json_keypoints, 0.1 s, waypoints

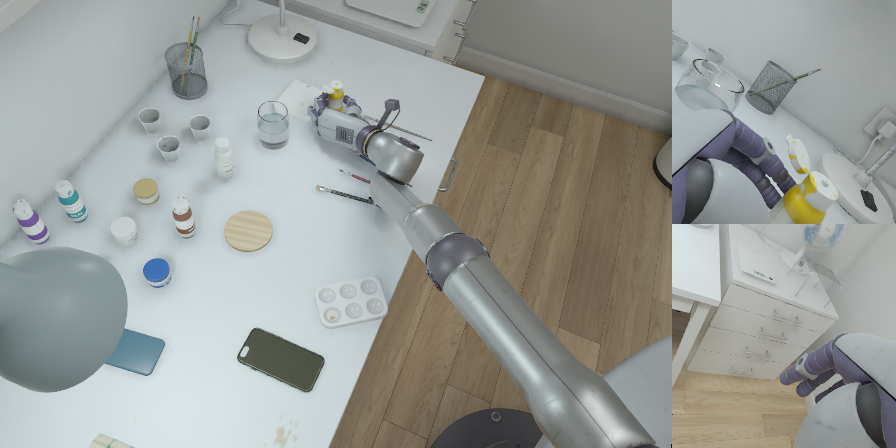R 399 -565 277, 0 0 -100, 100 0 0, 106, tips 16 -12 136, 28 115 137, 5 116 138, -18 116 134. L 896 65 54, 82 -48 -31, -51 -86 0, 29, tips 17 -26 136, 24 -72 138, 6 -72 138, -13 -67 134. Camera 145 614 946, 44 -35 -83, -54 -84 7
{"right": {"points": [398.6, -564.5, 396.7, 335.8, -564.5, 276.7, 461.4, -564.5, 276.7], "thumb": [16.4, -12.1, 135.7], "index": [28.4, 114.7, 137.3], "middle": [5.5, 115.8, 137.9], "ring": [-17.6, 115.8, 133.9]}, "left": {"points": [798.2, 122.6, 91.3, 884.0, 43.7, 53.8, 908.8, 85.9, 53.8], "thumb": [16.8, -26.3, 136.5], "index": [24.3, -72.2, 137.9], "middle": [5.5, -71.6, 137.5], "ring": [-13.2, -67.2, 134.0]}}

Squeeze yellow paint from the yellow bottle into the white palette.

{"left": {"points": [797.0, 123.0, 91.8, 886.6, 50.3, 54.6, 904.3, 80.4, 54.6], "thumb": [16.7, -37.2, 134.6], "index": [23.3, -64.2, 135.9], "middle": [5.5, -66.6, 136.5], "ring": [-13.2, -64.2, 133.0]}}
